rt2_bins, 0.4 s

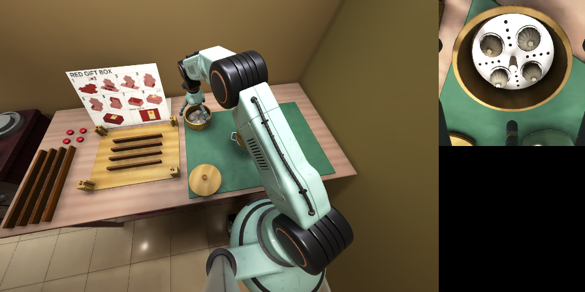R 602 229 90, 0 0 -100, 3 -100 0, 142, tips 0 -88 143, 77 45 142, -77 45 143. Base. Camera 33 199 705, 48 -8 -87, -16 -99 0

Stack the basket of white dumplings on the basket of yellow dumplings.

0 128 127 112 128 128 128 0 128 131 130 123 125 131 134 124 131 128 128 128
